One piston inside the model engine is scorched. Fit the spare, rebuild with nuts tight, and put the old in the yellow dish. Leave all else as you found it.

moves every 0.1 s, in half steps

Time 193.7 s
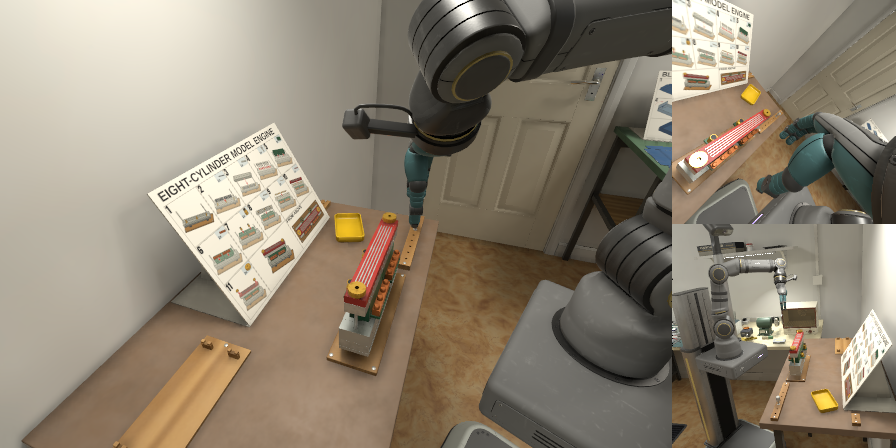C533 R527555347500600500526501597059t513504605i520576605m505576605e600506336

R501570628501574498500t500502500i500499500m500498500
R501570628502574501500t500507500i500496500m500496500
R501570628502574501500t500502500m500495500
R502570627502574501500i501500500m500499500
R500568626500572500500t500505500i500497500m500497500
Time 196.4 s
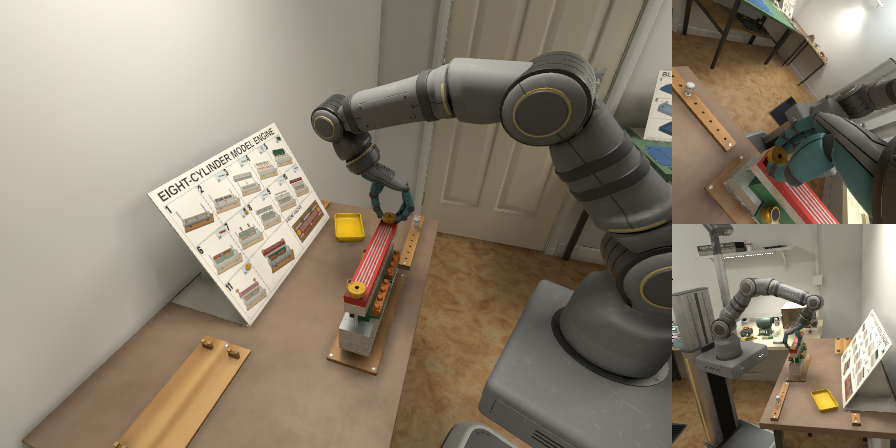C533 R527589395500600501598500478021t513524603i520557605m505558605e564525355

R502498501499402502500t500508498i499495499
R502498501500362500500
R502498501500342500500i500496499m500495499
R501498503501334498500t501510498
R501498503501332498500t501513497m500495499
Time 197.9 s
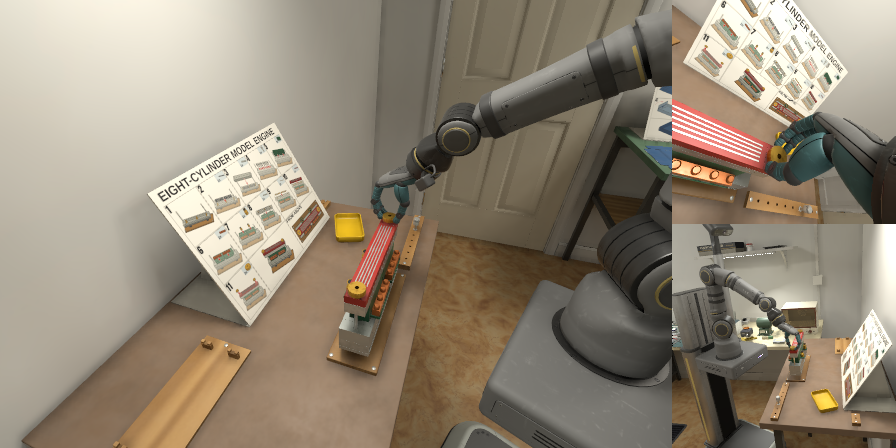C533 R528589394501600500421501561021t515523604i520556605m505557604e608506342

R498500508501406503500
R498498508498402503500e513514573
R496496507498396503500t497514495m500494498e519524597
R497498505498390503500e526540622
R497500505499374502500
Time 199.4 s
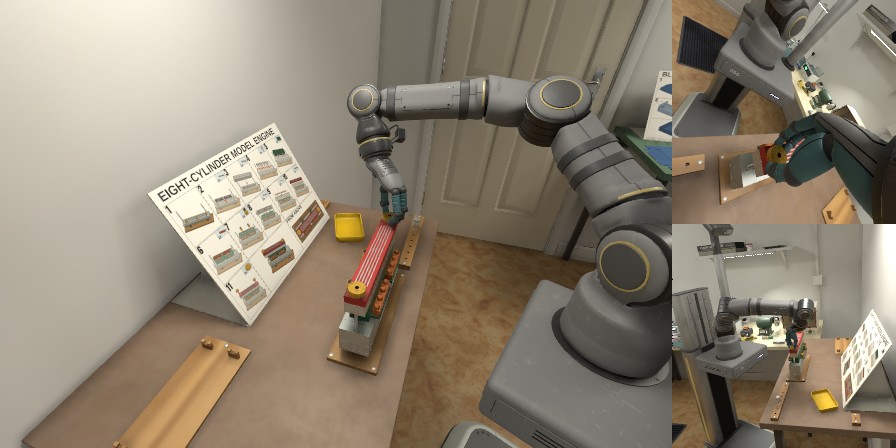C533 R527589395499600500538500408023t514523604i521558605m506558605e588538391

R501498503t500498500i500501500m500501500
R501498503501496498500t500497500i500502500m500502500
Rt500496500i500503500m500503500
Rm500503500
Ri500501500
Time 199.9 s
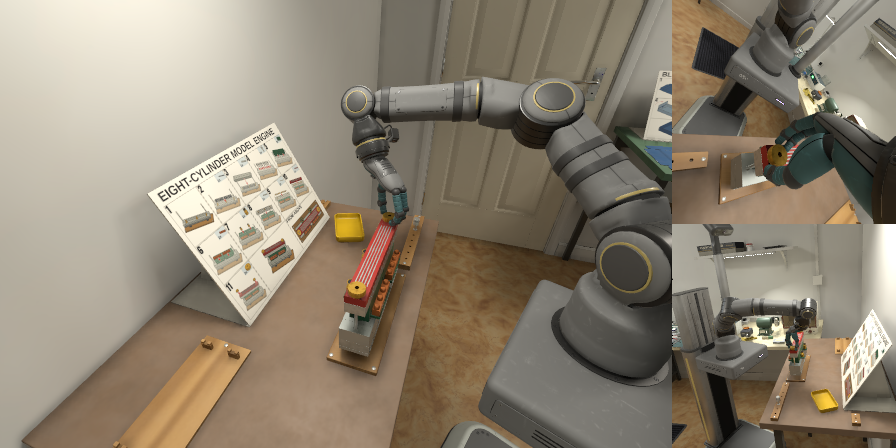C533 R527589395500600500543500410031t514518604i521562605m506562605e586539390

Rt499498500i499500500
Ri499501500
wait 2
R500498500500550500500
R500498500500600500500e571464498
R502498501500642500500
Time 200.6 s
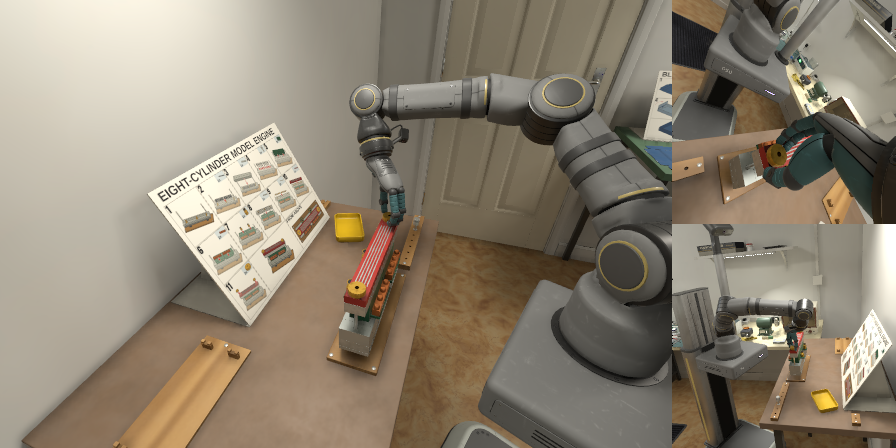C533 R527589395500600501526501404033t513517604i520562605m506562605e590537391

R502496501499660502500
R502496501497668501500e618414437
R500498500497670501500
R501500503497672501500
R501500503499670502500e545396345
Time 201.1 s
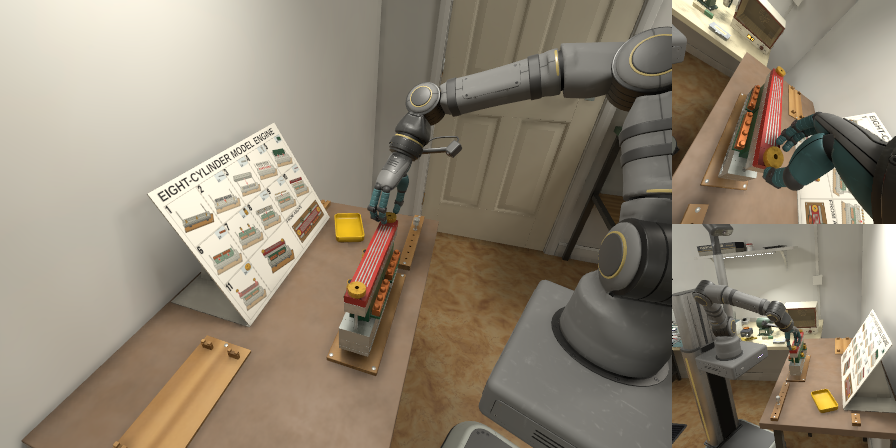C533 R527588395500600500421501439033t513516604i520563605m506562605e610521379

R502502504499656502500
R502504504499640502500
R504510505498624499500e477452366
R504512505498612499500e484474400
R502512504498602499500e492486430
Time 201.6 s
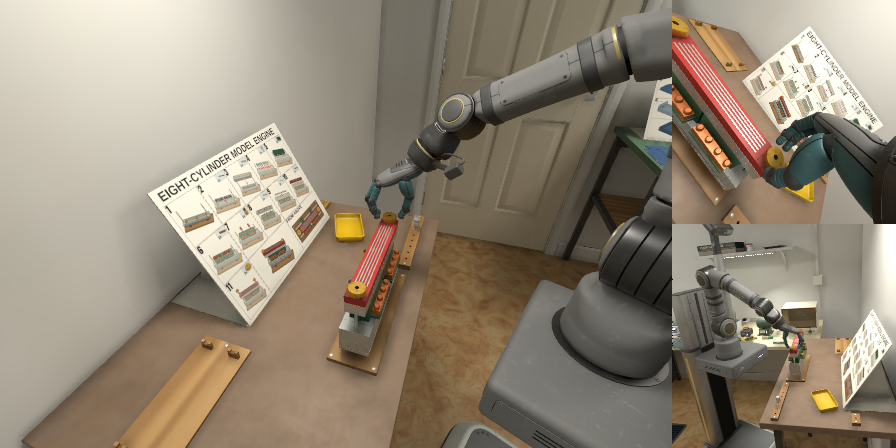C533 R528588395501600500403501524033t513516604i520563605m506562605e610508351

R501506503500594500500
R497500501500592500500
R497500498500592500500
R498500499501594503500
R496498502503596502500
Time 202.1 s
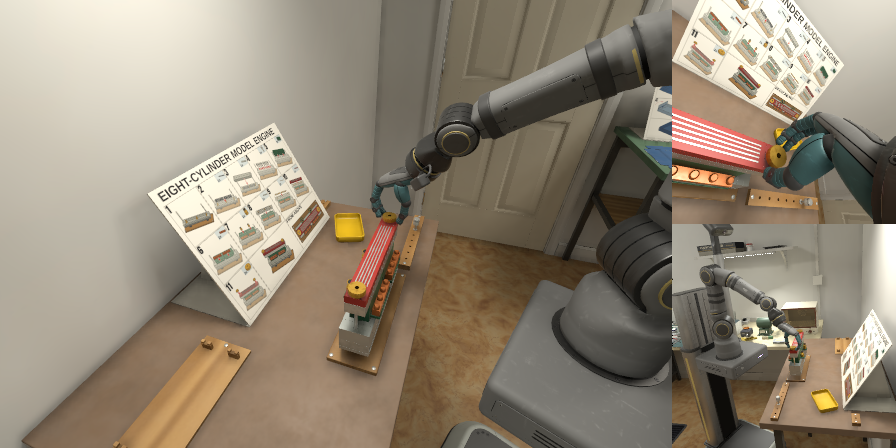C533 R528589395502600499430502571033t513516604i520563605m506562605e607506342

R497496505503610502500
R497496505503632502500
R497498505503652502500
R498498503503664502500
R499498502503670499500
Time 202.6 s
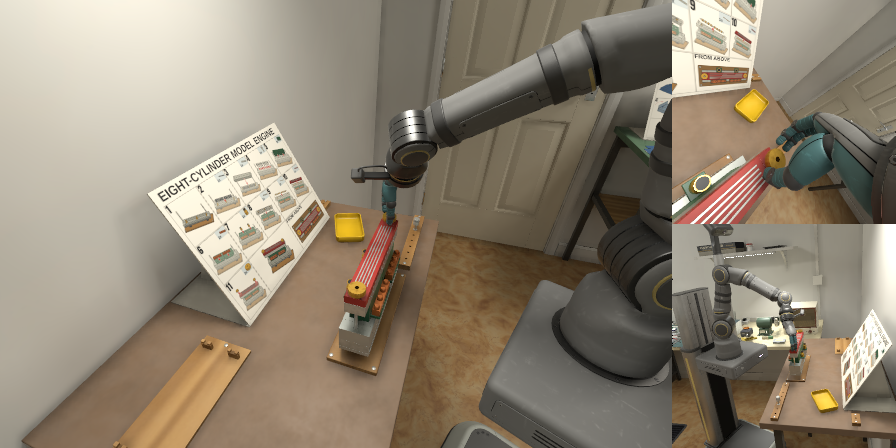C533 R527588396499600499519501598034t513516604i520563605m506562605e593508341

R501498498501670498500t500500501
R499500497501670498500t500500501
R499500497499670497500
R499500497498670499500t500505500i500496500m500496500
R499500497498668499500t500506500
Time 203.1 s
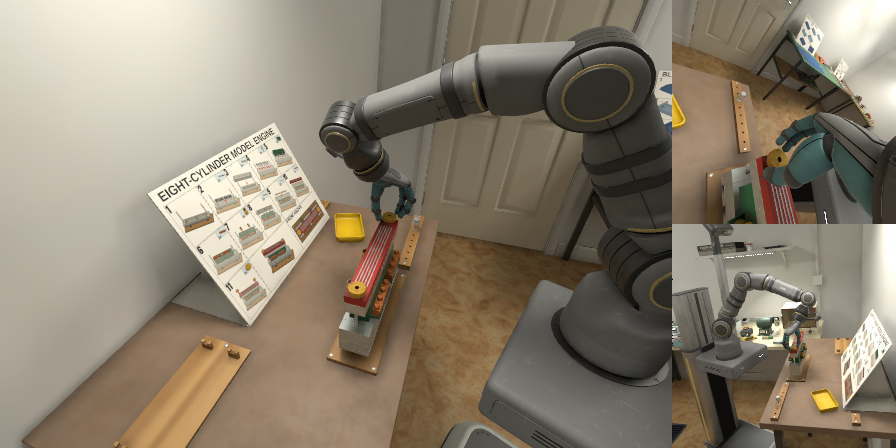C533 R528588396499600501594500535032t513517605i520562605m506562605e570518347

R499500497498632499500i500496500m500496500
R498500499498584499500t500505500i500496500m500496500
Rt500500499i500496500m500496500
Rt500501499i500500501m499500500
Rt501508498i500499499m499497499
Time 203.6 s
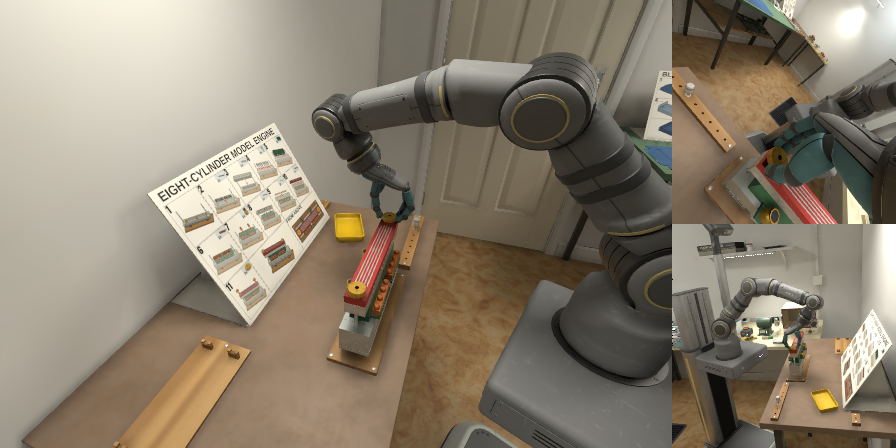C533 R528588395500600501598500478024t513521604i520557606m506558605e563525353

Rt501514497i499496499m499494498
Rt501516496i499493498m500492497
R500498500t500511498i499495499m500493498
Rt500509498i499496499m500494498
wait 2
R500498500500450500500
R500498500500402500500t500511497i500495499m500493498
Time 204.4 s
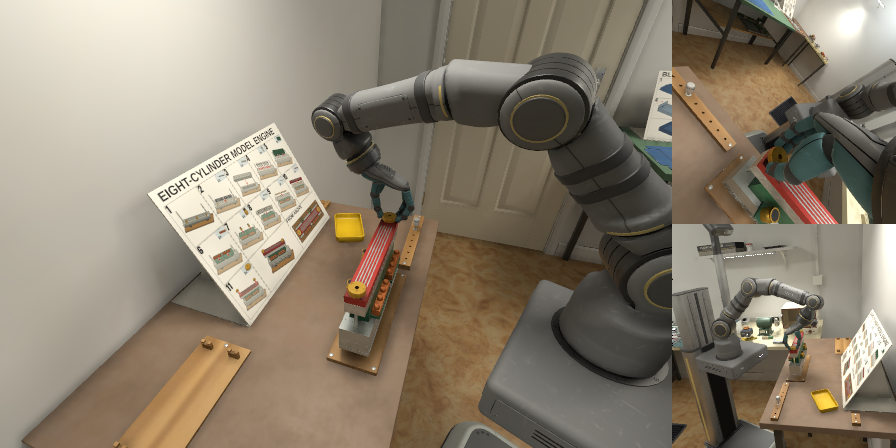C533 R527589395500600500598500481021t513523604i520556605m505558605e563525353

R500498500500358500500t500509498i500496499m500494498
R502498501500340500500t500511497i499495499
R502498501500332500500t500513496m500493497
R502498501501330498500t500515495i499494498m500492497
R502498501503328499500i500495498
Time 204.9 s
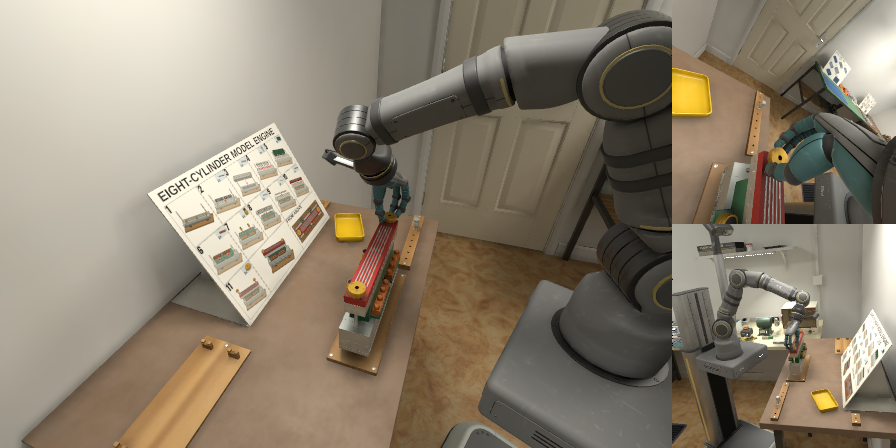C533 R527588395499600499570501572021t513523604i519555605m505557604e577513344

R503498502503328499500m500494498
R503498502502328501500i500497499
R503498502500332500500
R503498502502352501500
R502498504502372501500
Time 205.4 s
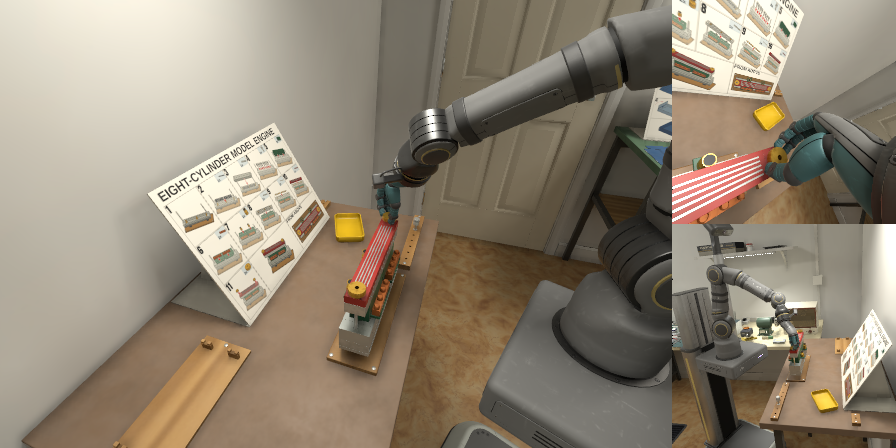C533 R527589394501600498467502594021t514522604i520555604m506556604e601507341

R501498505503390502500t498516495e555500514
R500498507503398502500
R500498507502404504500
R501498510501406503500
R499498509501404503500e526512566
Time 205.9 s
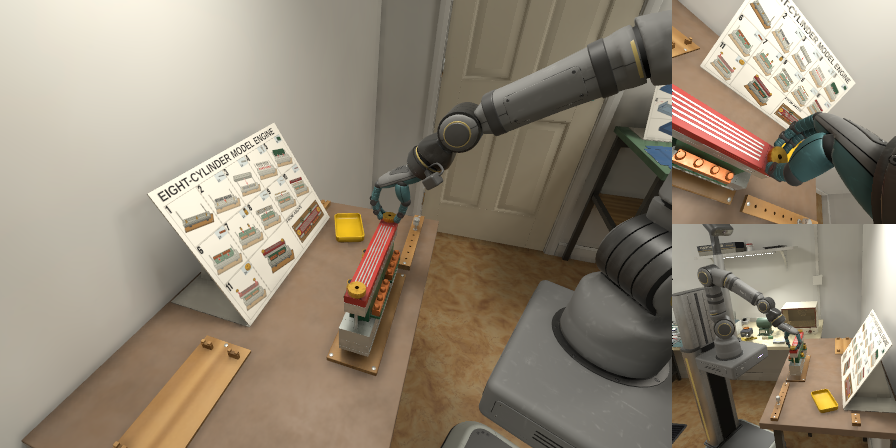C533 R527589394501600500418501557021t514523604i520555605m506557605e610507345

R499496509501394503500e534522596
R498496508501382503500t497515496i499495499
R498498508499368502500
R498502508499354502500
R498504508498342499500
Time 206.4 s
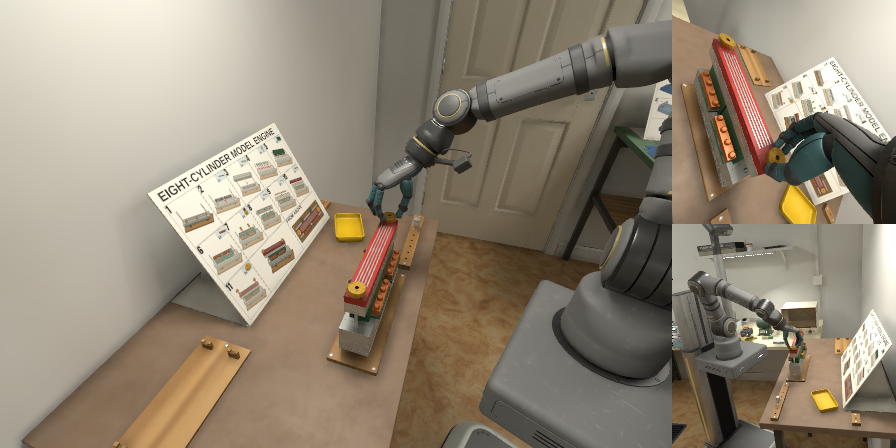C533 R528588394500600501403500476021t514522605i520555605m506556605e617515368

R498504508498334499500
R498504508498332499500e408608620
R499504506500332500500e383598589
R500504504500332500500e366580554
R498504503501330498500
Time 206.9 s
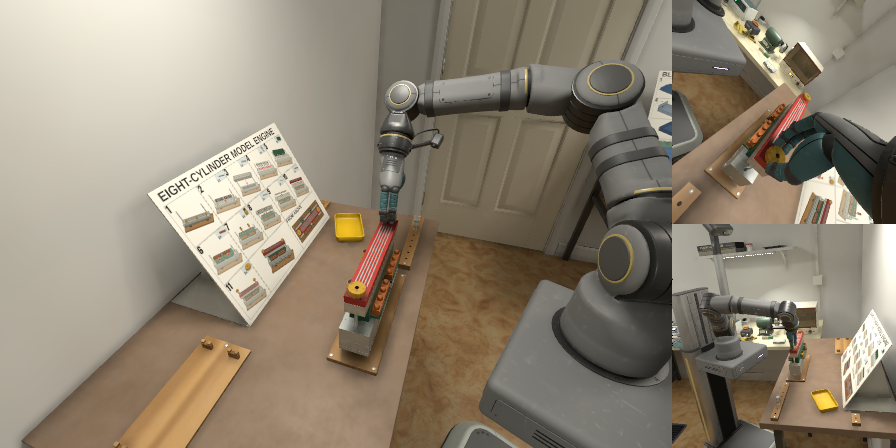C533 R528588395499600501477500403021t513523604i520557605m506557605e602534391

R498504503499352497500t499508498i499496499m500496499
R498502503499398497500t501500500i500499500m500499500
R499502502t501498500i500501500m500501500
Rt500498500i500501500
R501502503501492498500t499498500i500502500m500502500
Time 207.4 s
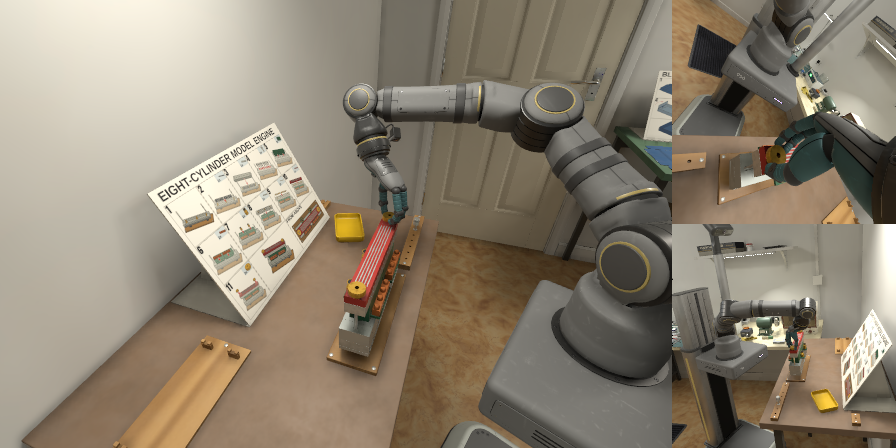C533 R527588395500600500542500409025t514521604i521559605m506559605e587541392

R501500503t500497500i500502500m500502500
Rt500495500i500504500m500505500
hold
Ri499501500m500502500
R500498500500522500500m500499500e515488497
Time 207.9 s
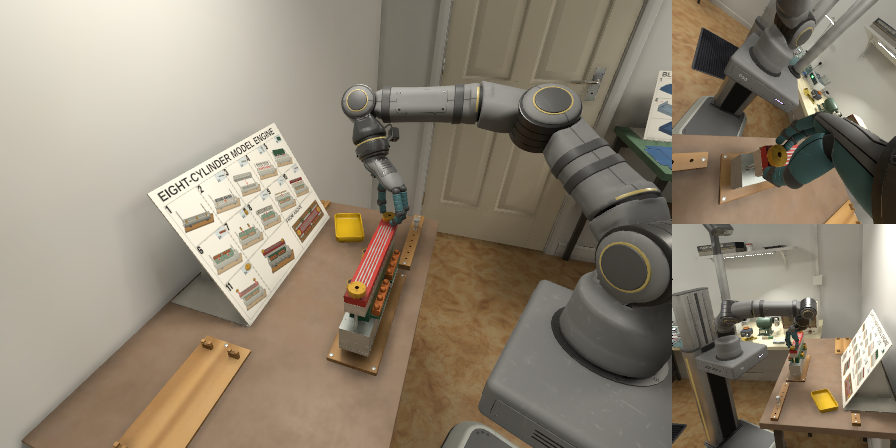C533 R527588395500600500543500410034t513517604i520563605m506564605e587541392

R500498500500568500500
R502498501500616500500
R502498501499648502500e615440482
R502498501499664502500
R500498500497670501500
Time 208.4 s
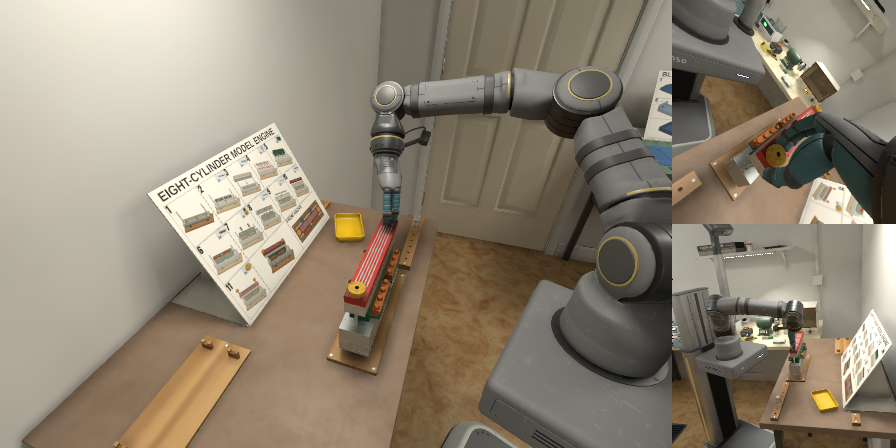C533 R527588395500600501478501403033t513516604i520562605m506562605e601533390

R500498500497672501500e603400400
R502498501497672501500
R501498503499668502500
R501500503499660502500
R502506504499650502500e478424332
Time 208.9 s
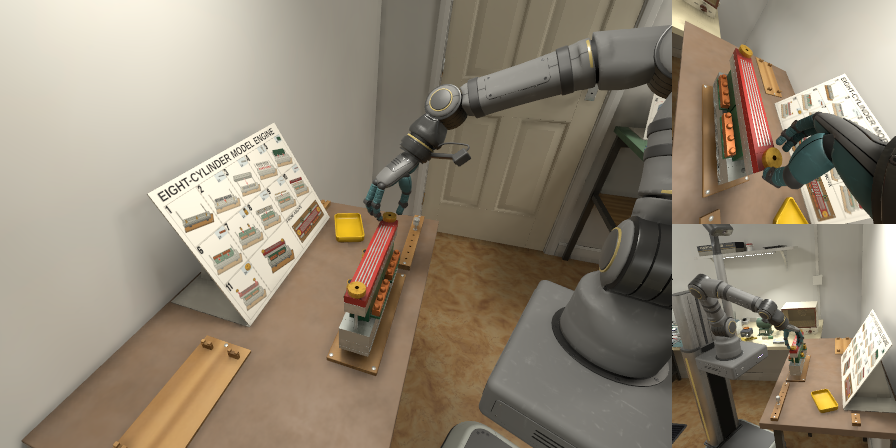C533 R527587395500600500406500467033t513516604i520562605m506562605e615514366

R504510505500632500500e470450362
R505514503498614499500e470472397
R501512503498602499500e473484424
R500506500499596502500
R498502499499596502500
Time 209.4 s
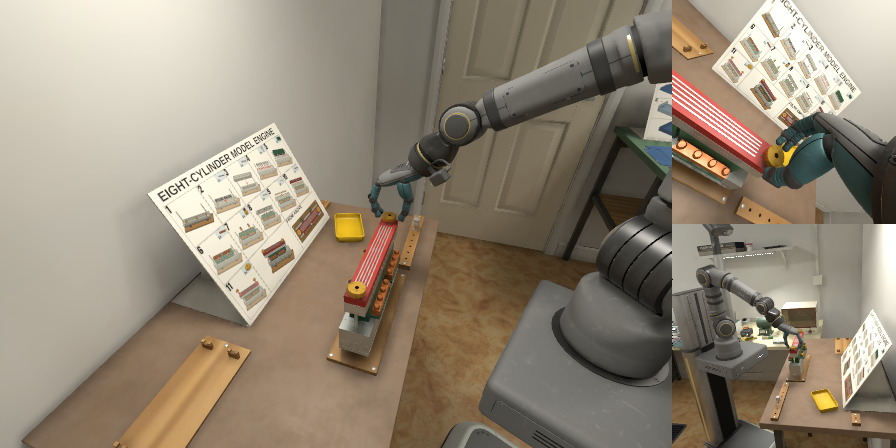C533 R528588395501600500415501553033t513516604i520562605m506562605e610507345

R497500501501598503500
R496498502502604501500
R495498504502622501500
R497498505503642502500
R497496505503658502500
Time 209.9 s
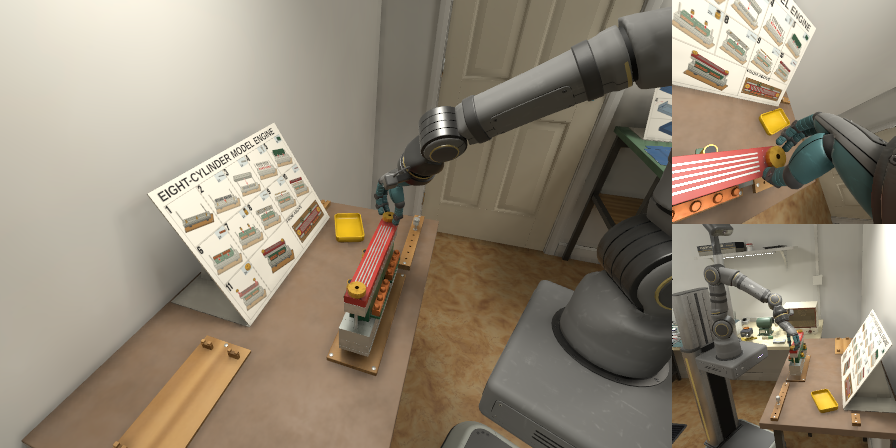C533 R528589395501600498472502596033t513516604i520562605m506562605e601507341

R498498503504666500500
R498498499503670499500
R499500497501670498500t499500500
R499500497501670498500
R499500497499670497500t500503500i500497500m500498500
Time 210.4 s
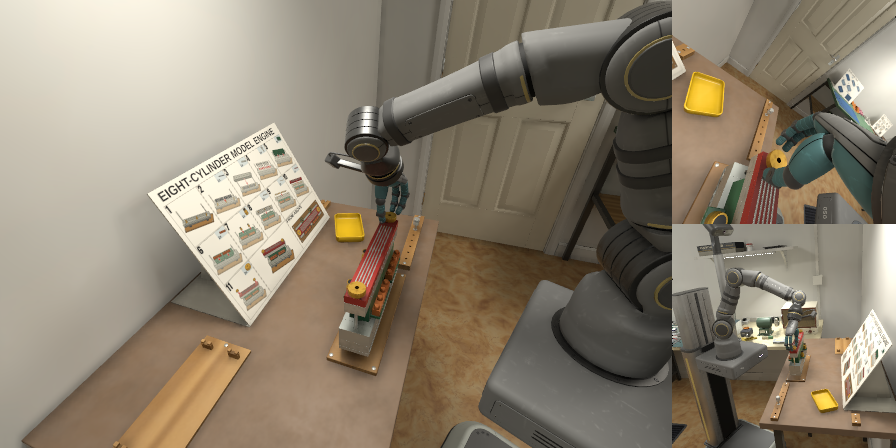C533 R527588396499600500565501576034t513516604i520562605m506562605e577514344

R499500497498670499500t500505500i500495500m500496500
R499500497498660499500t500505500i500495500m500496500
R498498499498618499500t500504500i500495500m500496500
R498498499498570499500t500504500i500496500m500496500
Rt500502500i500499500m500499500
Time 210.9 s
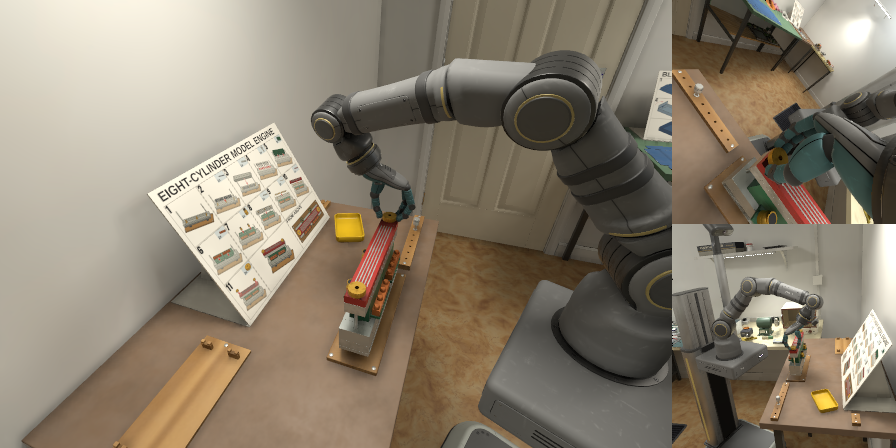C533 R528588395500600501598500482024t513521605i520556606m506558605e563525352

Rt501508498i500497499m499496498
Rt501513496i499494498m499493497
Rt501510497i499495498m499494498
R500498500499492502500t501511497i499494498m500493498
R500498500499450502500t501513496i499493498m500492497
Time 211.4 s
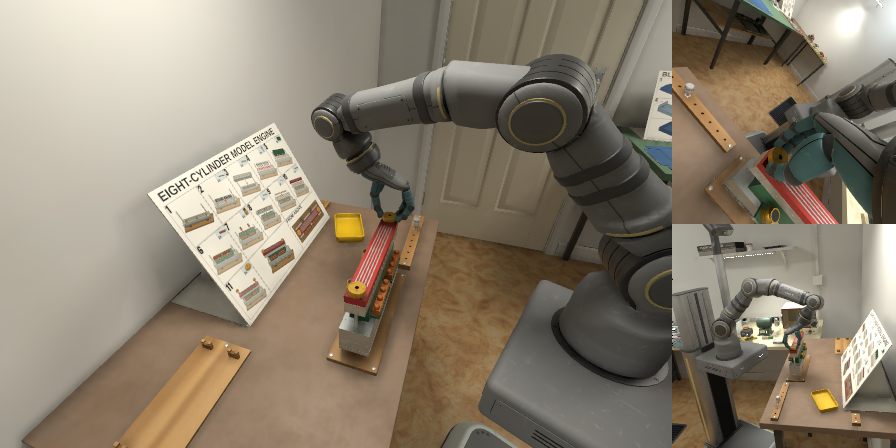C533 R527588395500600500597500477021t513523604i520555605m505558605e562526352

R500498500499402502500
R500498500500362500500
R500498500500342500500
R500498500501332498500
R502498501501330498500
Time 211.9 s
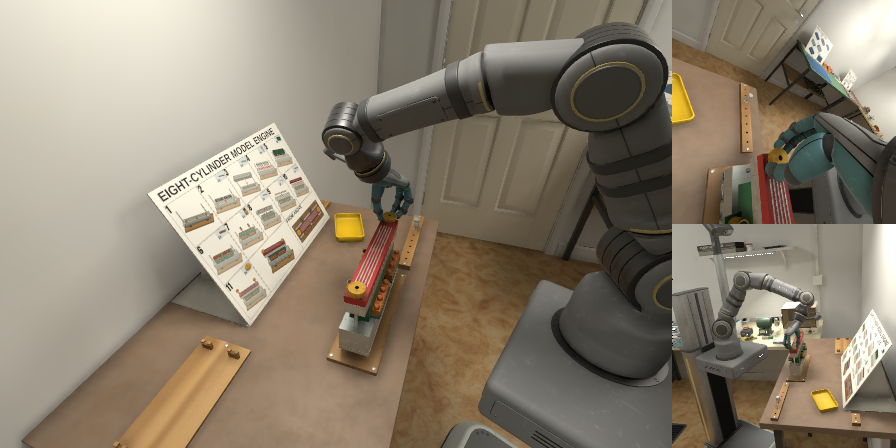C533 R527588395499600500584501554020t514522604i520554605m505557604e573516344

R502498501501328498500
R502498501500328500500t499515496i499496499m500495499
R502498501500328500500
R504498500502332501500
R503498502502350501500
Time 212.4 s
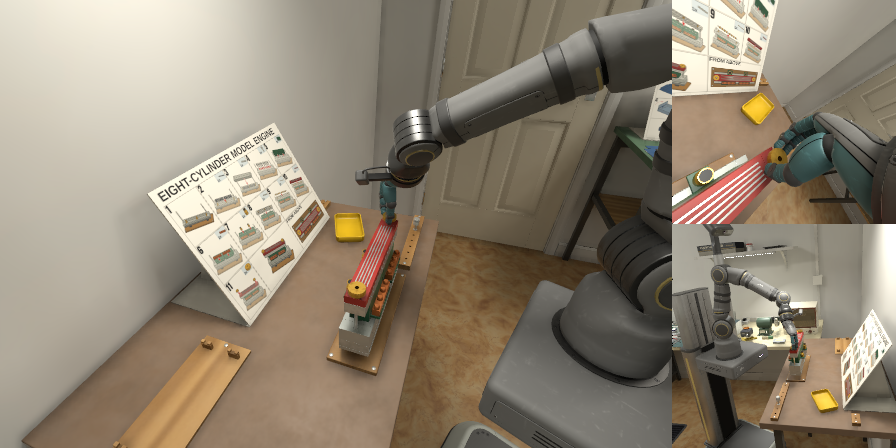C533 R527588395501600499487501599021t514521604i519554605m505556605e597507341

R503498502502372501500
R504498505501390503500e555500514
R503498506502400504500t497515496m500495498
R502498508502404504500
R502498508502406504500
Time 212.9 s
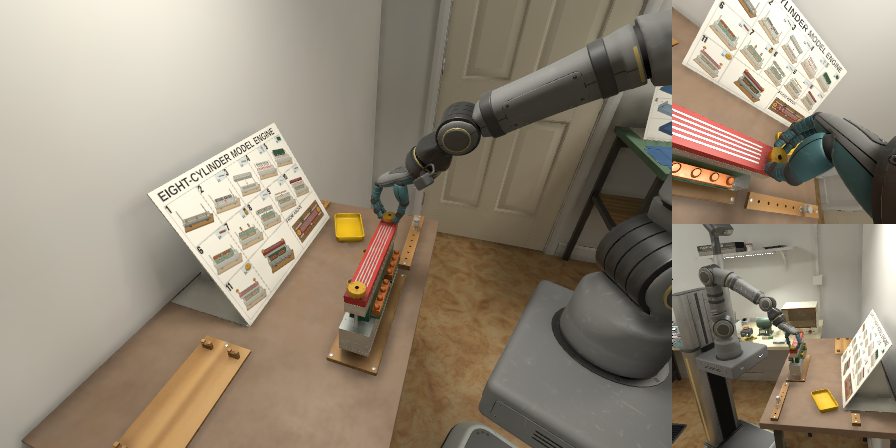C533 R527588394501600499422501562021t514523604i520555605m505557605e609507343

R501498510501406503500
R499496509501398503500e521518582
R499496509501384503500
R498498508499370502500
R498500508499354502500t496514495i499494498
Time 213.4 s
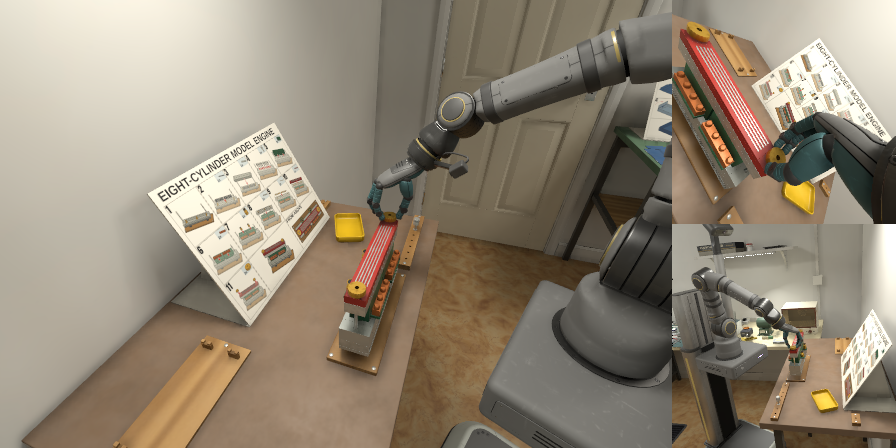C533 R528587394500600501400500497021t514522605i520555605m505557605e614511359

R498504508498342499500
R498506508500336500500
R499510506498332499500t496512496i500496499m500498499e418608628
R501514505498332499500t502508498i500496499m500497499e390600596
R500514504499330497500t503509498m500496499
